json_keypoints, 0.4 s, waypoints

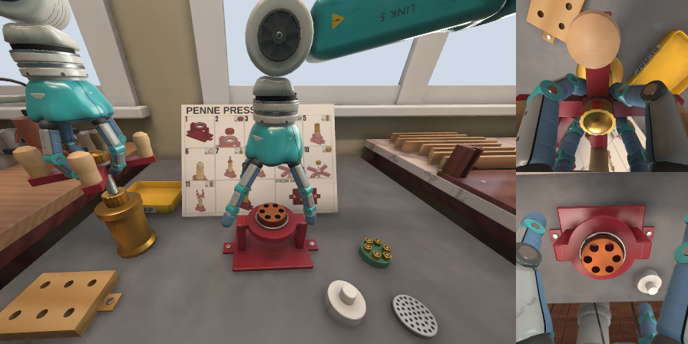R 409 -25 130, 0 -1 -100, -70 -72 0, 126, tips 0 -73 123, 93 0 111, 0 73 123, -94 0 110. L 423 257 181, 0 -1 -100, 22 97 -1, 29, tips 0 19 122, 23 0 122, 0 -23 122, -19 0 121. Base. Head 0 28. Camera 168 0 307, 88 0 -47, 0 -100 0
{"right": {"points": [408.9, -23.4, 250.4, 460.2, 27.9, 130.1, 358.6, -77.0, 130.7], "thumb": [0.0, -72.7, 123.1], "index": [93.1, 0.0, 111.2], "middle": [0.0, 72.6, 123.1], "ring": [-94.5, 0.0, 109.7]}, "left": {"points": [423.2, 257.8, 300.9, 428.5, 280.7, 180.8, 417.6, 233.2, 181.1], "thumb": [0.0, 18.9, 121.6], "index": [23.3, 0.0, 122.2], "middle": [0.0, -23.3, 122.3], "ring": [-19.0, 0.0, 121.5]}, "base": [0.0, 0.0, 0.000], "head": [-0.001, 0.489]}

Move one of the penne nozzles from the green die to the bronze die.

{"right": {"points": [402.1, -60.8, 258.4, 450.7, -25.1, 138.1, 353.9, -99.0, 138.7], "thumb": [0.0, -57.1, 123.6], "index": [96.4, 0.0, 108.3], "middle": [0.0, 56.2, 123.6], "ring": [-96.1, 0.0, 108.1]}, "left": {"points": [423.0, 257.7, 303.5, 426.6, 273.3, 183.4, 419.0, 240.3, 183.6], "thumb": [2.0, -8.1, 102.6], "index": [-23.7, -5.0, 72.2], "middle": [5.0, 23.7, 71.3], "ring": [18.0, -8.0, 91.5]}}
